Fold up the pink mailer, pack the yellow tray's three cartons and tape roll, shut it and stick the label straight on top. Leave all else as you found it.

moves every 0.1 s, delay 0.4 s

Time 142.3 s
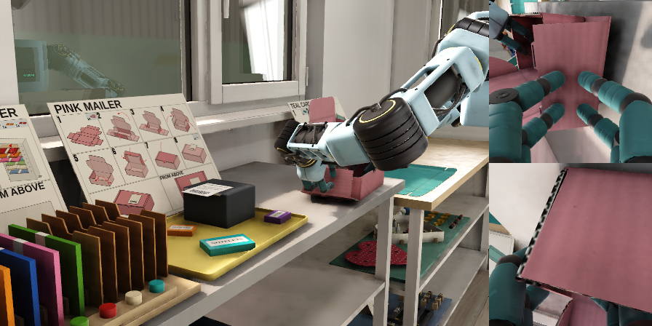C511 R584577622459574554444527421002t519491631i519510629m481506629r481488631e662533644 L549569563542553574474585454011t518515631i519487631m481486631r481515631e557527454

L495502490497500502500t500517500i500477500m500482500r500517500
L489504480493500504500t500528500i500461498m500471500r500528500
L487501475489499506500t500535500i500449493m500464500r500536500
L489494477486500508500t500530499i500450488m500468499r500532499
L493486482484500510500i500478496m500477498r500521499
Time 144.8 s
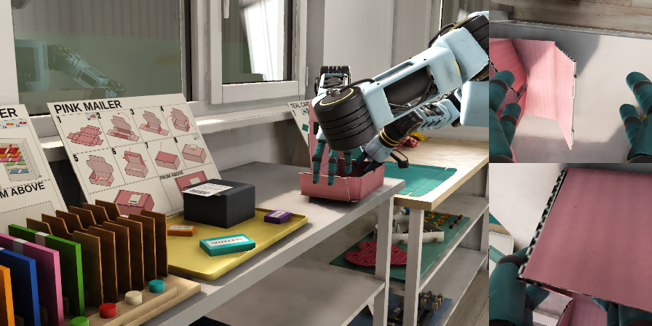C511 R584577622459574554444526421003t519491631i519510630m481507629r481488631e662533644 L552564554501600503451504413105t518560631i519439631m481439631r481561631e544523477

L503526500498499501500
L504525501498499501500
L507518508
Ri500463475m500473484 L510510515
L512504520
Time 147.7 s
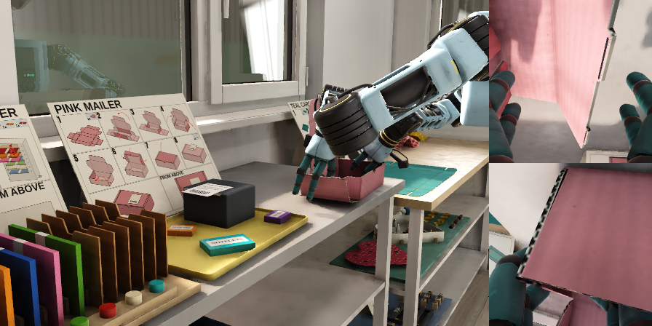C511 R584577622460574554444526421003t519491631i519510630m481507629r481488631e662533644 L542575563479597512452500413104t518561631i519440631m481439631r481561631e545526481

L510500518m500495498
L507500513m500495498
L503500505
L496498492m500497499
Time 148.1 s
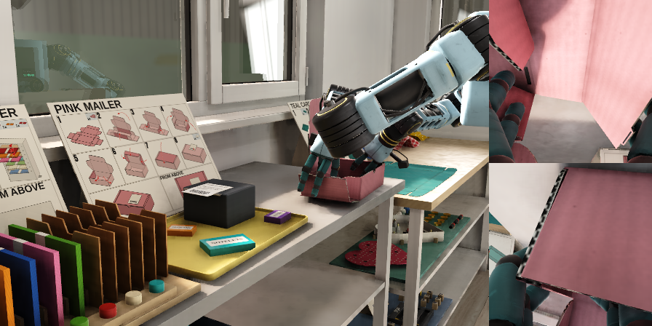C511 R584577622460574554444526421003t519491631i519510630m481507629r481488631e662533644 L546575571478597512452500412104t518561631i519440631m481443632r481561631e545528489

L491494482500500499500
L491486479499500498500
L495478482498500497500
L500472487498500496500m500500501
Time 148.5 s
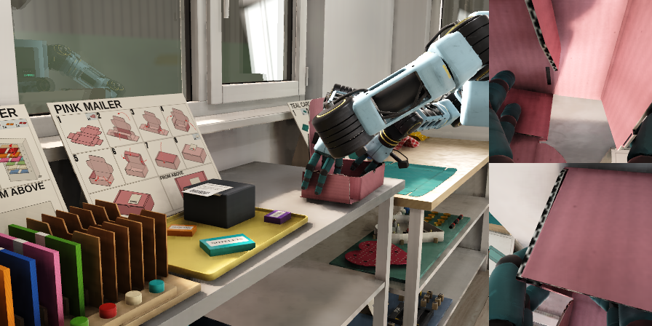C511 R584577622459574554444526421003t519491631i519510630m481507629r481488631e662533644 L548575575478597512452500412104t518561631i519440631m481439631r481561631e546529494

L502470489497499495500m500501501
L505474483498500493500
L507480476498500492500m500502500
L509485469499500491500
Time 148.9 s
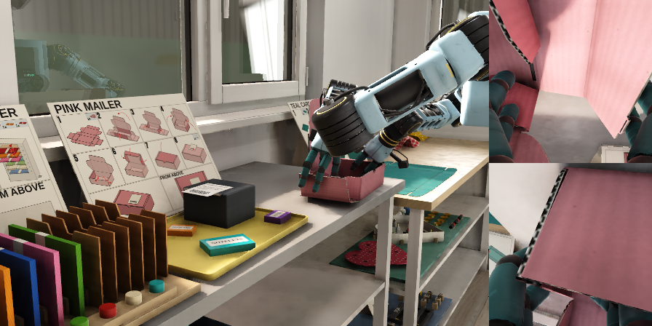C511 R584577622460574554444526421003t519491631i519510630m481507629r481488631e662533644 L546571570480597511451500413104t518561631i519440631m481437630r481561631e545527489

L510489467499500490500m500501500
L508494475
hold
hold
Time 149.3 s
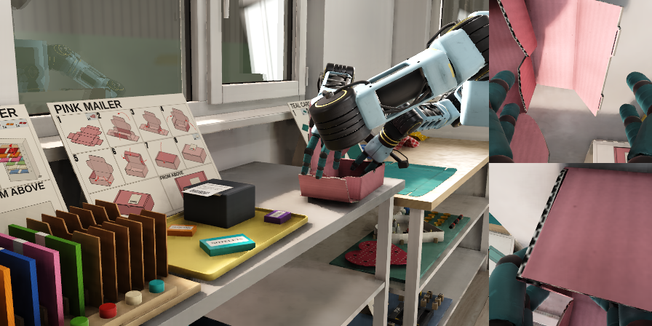C511 R584577622459574554444526421003t519491631i519510630m481507629r481488631e662533644 L547562564487599509451502413104t518561631i519440631m481438631r481561631e543524485

Rt500529480i500463476m500473485 L501500499499500499500
hold
hold
hold
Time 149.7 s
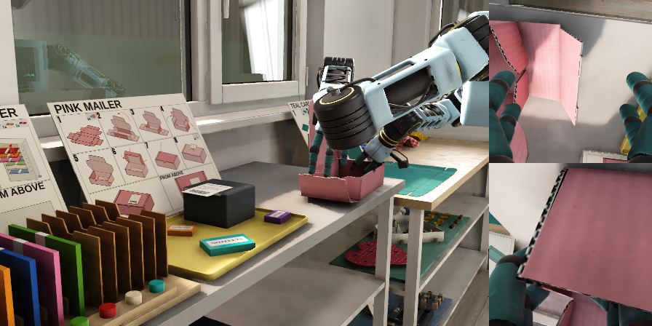C511 R584577622460574554444526421003t519491631i519510630m481507629r481488631e662533644 L550559556495599509452506413104t518561631i519440631m481439631r481561631e544523477

hold
hold
L499500499
hold
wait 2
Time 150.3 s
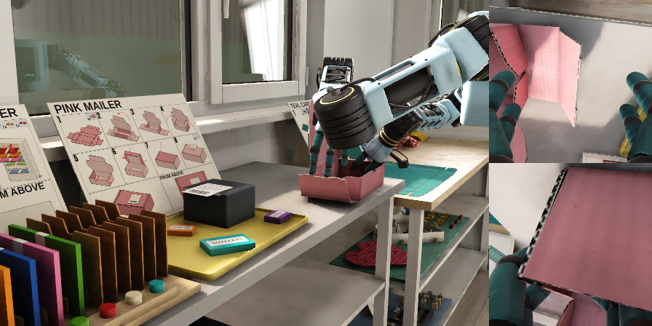C511 R584577622459574554444526421003t519492631i519510630m481507629r481488631e662533644 L550559555496600508452505413104t518561631i519440631m481439631r481561631e544523477

L497500496502500498500t500494500i500505500m500506500r500495500
L493500492504500495500
L488499487506500494500t500495500i500505500m500506500r500495500
L486499485506500493500t500495500i500505500m500505500r500495500
L486499484506500493500t500495500i500505500m500505500r500495500
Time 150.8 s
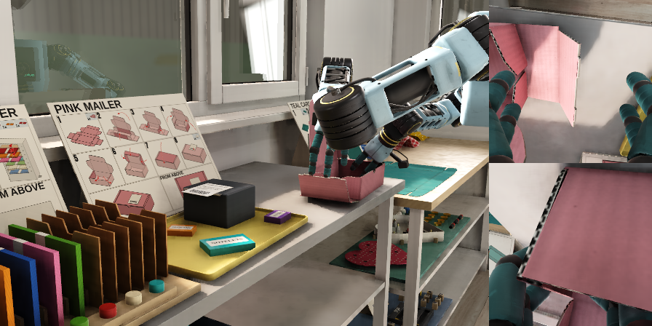C511 R584577622459574554444526421003t519492631i519510630m481507629r481488631e662533644 L550559555496600508452505413104t518560631i519440631m481439631r481561631e544523477

L486500484506500493500t500495500i500505500m500505500r500495500
L488502485508500493500t500495500i500505500m500505500r500495500
L489505486510500493500t500495500i500505500m500506500r500495500
L491510488512501492500t500495500i500505500m500506500r500495500
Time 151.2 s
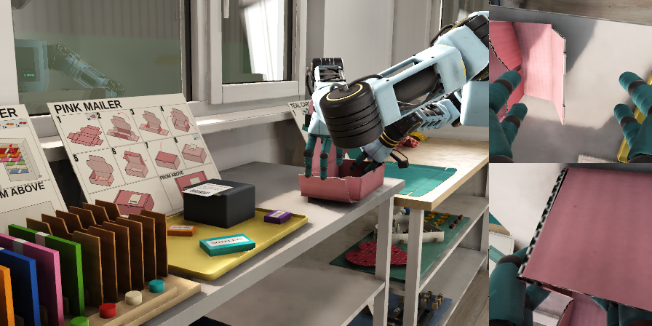C511 R584577622459574554444526421003t519492631i519510630m481507629r481488631e662533644 L546559551503599515452514413090t518553631i519447631m481447631r481554631e545521470

L493514490514501491500t500495500i500505500m500506500r500495500
L495517492515500491500t500495500i500505500m500505500r500495500
L497518494516500491500t500495500i500505500m500506500r500495500
L499517496515500492500t500495500i500505500m500505500r500495500
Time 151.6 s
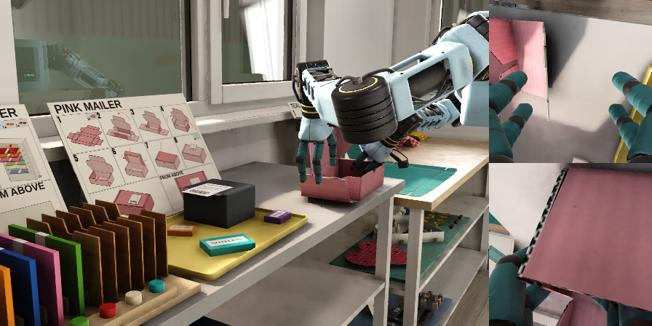C511 R584577622459574554444526421003t519492631i519510630m481507629r481488631e662533644 L542560547512596524454527415078t518546631i519452631m481453631r481548631e548518460

L500517499514500493500t500495500i500505500m500505500r500495500
L501516502512499494500t500495500i500505500m500505500r500495500e506498492
L502516505511499494500t500495500i500505500m500505500r500495500
L503515506510499495500t500495500i500505500m500505500r500495500
